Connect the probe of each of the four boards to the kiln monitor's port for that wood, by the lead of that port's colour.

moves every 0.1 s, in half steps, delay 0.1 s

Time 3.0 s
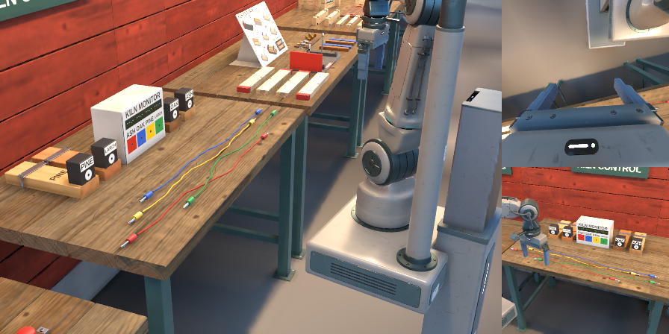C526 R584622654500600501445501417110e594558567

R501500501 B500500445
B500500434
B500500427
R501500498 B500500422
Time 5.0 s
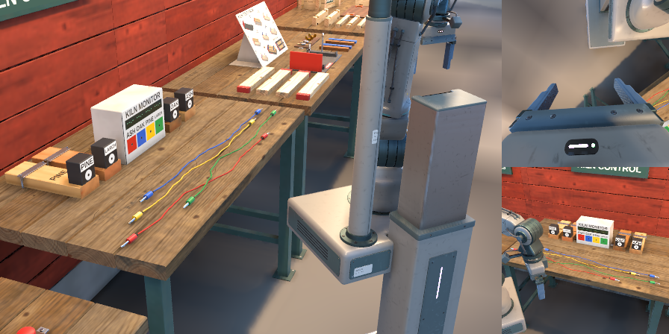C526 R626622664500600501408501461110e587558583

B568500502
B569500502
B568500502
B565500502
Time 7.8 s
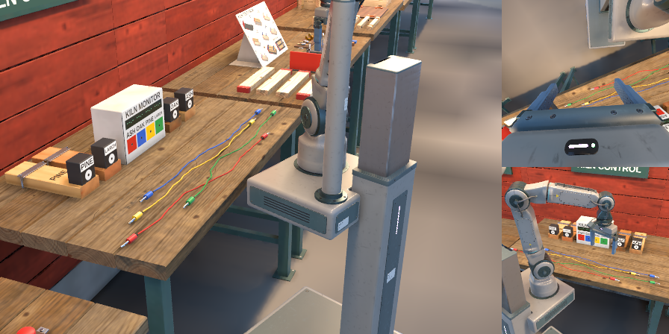C526 R563622729500600501434501425110e561558641

E502501
E515508
E535518
E549525
E543522
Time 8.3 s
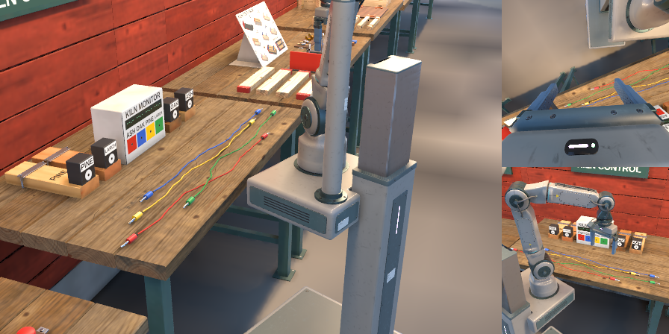C526 R563622729500600501434501425110e561558641

hold
hold
hold
hold
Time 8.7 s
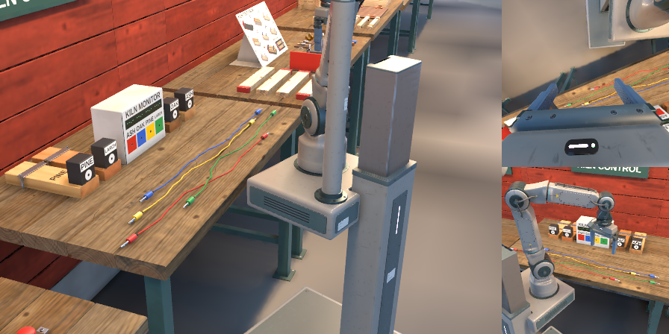C526 R563622729500600501434501425110e561558641

hold
hold
R489514515501506502496
R477528534503514503488
R461546556505520506500
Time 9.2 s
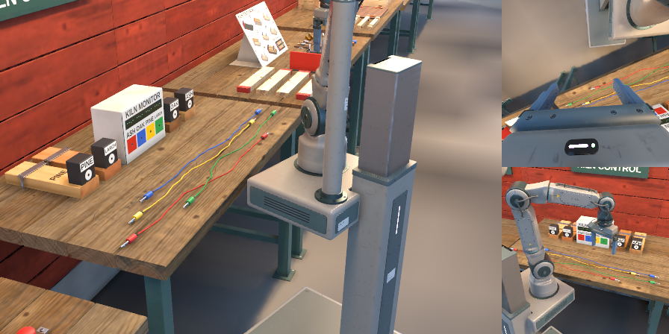C526 R561623731499600502432501427098e561558642

R453558571508526506493
R448566577509530508500
R445568580509530508492
R445568580512530508500
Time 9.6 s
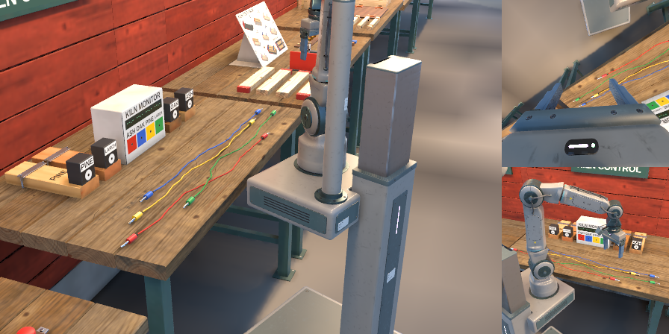C526 R552635745495600507419500441083e556557654

R447568582514530507492
R447566582512530505500
R445566583512530505492
R445566583512532505500
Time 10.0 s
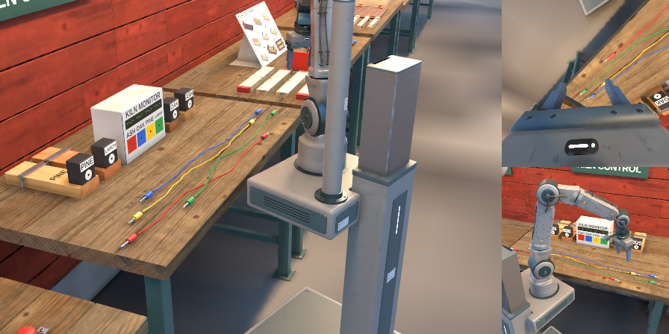C526 R541649762494599516409501459067e548558670

R447568582512532505492
R448568583514530504500
R448566583514530504492
R447566582513530502500
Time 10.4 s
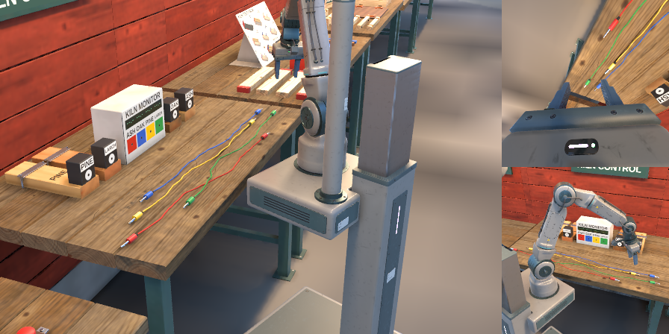C526 R530663779495597525402500480051e539564686

R447566582514530501492
R448566583514530501500
R449566582514530501493
R451568580513532499500
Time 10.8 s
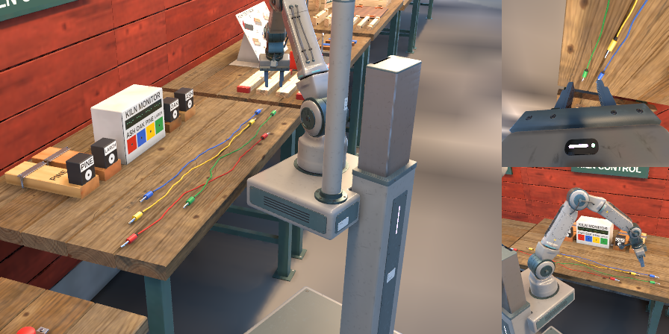C526 R520677796501594534400500502036e527574700

R451568580513532497496
R453570576511532498500
R457572567509534498500
R468564552504530499500
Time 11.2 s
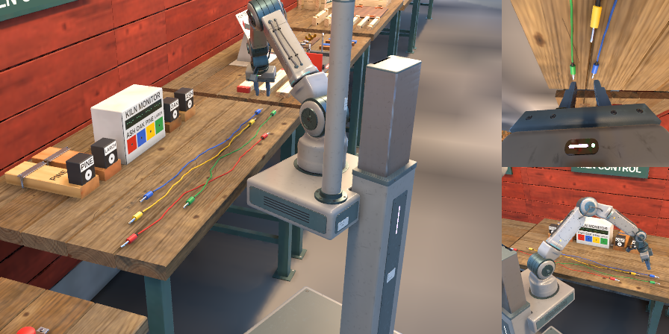C526 R510691812510591539403500525032e511590712

R478548535504522499500
R490524519
R497508505
R500500500500500500500
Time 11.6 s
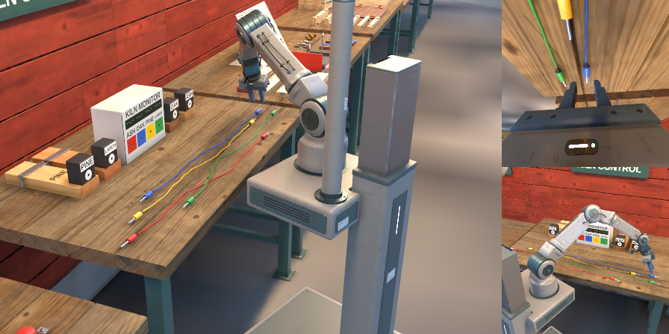C526 R506700818516591539407500538032e502605718

hold
hold
R500512503500504500500
R500526506500508500500
R498540507500508500500
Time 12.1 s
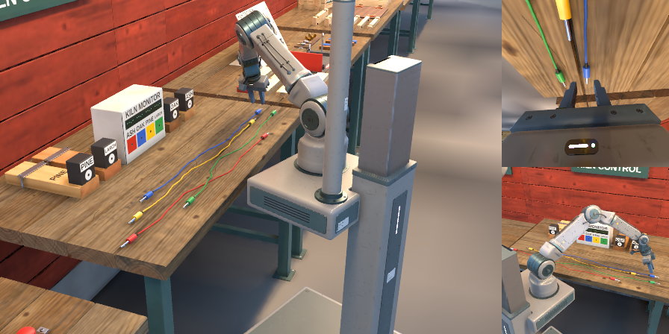C526 R506701819517591539408500539032e501606719

R500544506500508500500
R501538504
R500532503
R500524500
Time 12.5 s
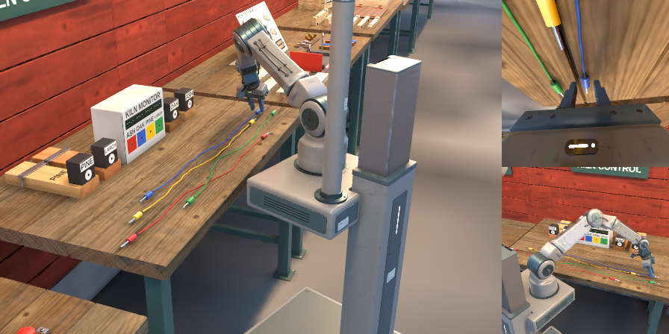C526 R506710820519591538410500543032e499612721

R500516500
R500508500
hold
hold
R500504500500502500468
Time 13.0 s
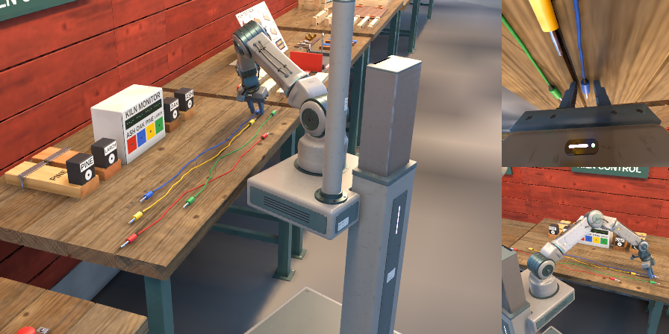C526 R506712820518591538410500543032e499614722

hold
hold
hold
hold
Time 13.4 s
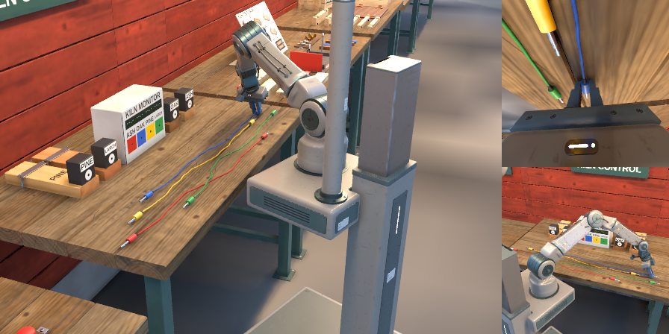C526 R506712820518591538410500544014e499614722

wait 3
R502482499499492498500
R500456500499484498500
R493424498500476500500
R485410492498468501500
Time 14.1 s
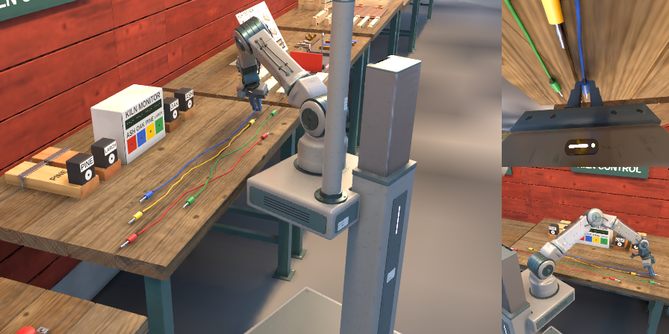C526 R506706820516591539407500537014e500611721

R471416485498462501500
R459434478500460500500
R448454471500460500500
R441464469500460500500
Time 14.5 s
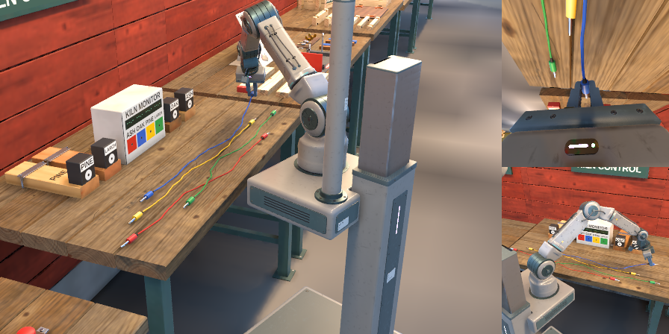C526 R499691816505591542401500511014e507597716

R441472467498460501500
R442478461498460501500
R442484455498460501500
R445490453500460500500
